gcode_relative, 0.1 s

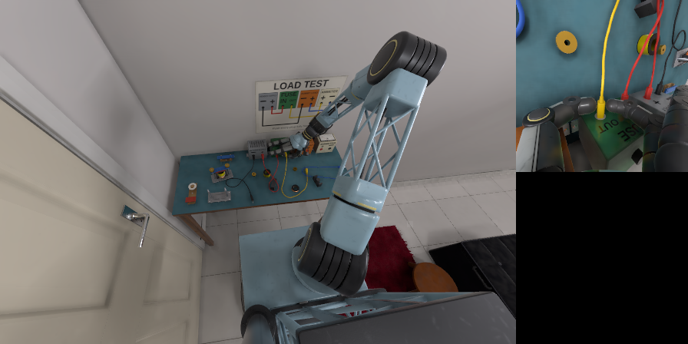R 661 -69 831, 0 54 -84, 1 84 54, 14, tips 0 -21 157, 30 122 159, 0 16 159, -30 125 157. Camera 12 195 1665, 55 -8 -83, -15 -99 0

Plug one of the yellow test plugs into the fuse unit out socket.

G91 G1 X0.0 Y0.0 Z0.0 A0.0 B0.0 C0.0 S29.8
